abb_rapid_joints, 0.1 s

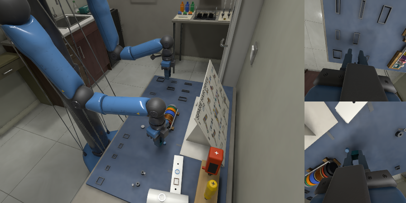R joints -6 13 84 0 -96 28, 517 -173 900, 0 0 -100, -39 -92 0, 21. L joints 10 0 109 0 -109 -10, 424 274 952, 0 0 -100, -1 -100 0, 22. Torso joints 806. Base. Camera 691 -586 1566, -31 67 -68, 93 35 -8
T_ROB_R: MoveAbsJ [-5.6,12.9,83.6,0.0,-96.1,28.3], vmax, fine, tool0;
T_ROB_R: g_MoveTo 20.9;
T_ROB_L: MoveAbsJ [9.7,-0.1,109.2,0.0,-109.0,-10.2], vmax, fine, tool0;
T_ROB_L: g_MoveTo 22.0;
Set_torso [806.3];
Set_base [0.0,0.0,0.0];

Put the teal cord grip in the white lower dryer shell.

T_ROB_R: MoveAbsJ [-12.3,8.0,92.7,0.0,-100.5,30.6], vmax, fine, tool0;
T_ROB_R: g_MoveTo 15.1;
